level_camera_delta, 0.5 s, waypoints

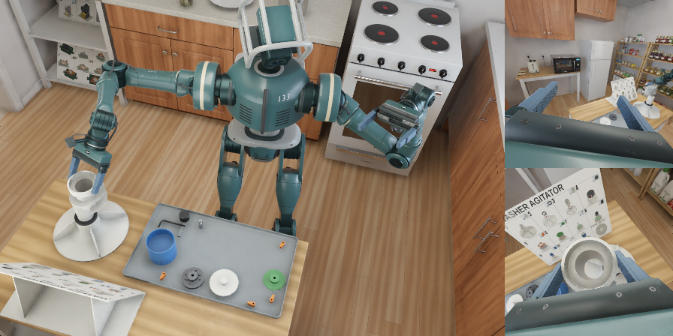R -482 1069 844, -34 78 -53, -85 -1 53, 91. L 383 816 839, -70 7 -71, -69 17 70, 110. Base. Camera 1394, 3 76 65, 100 -4 0

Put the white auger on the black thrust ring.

R441518533500518501492 L500500500 B500500500
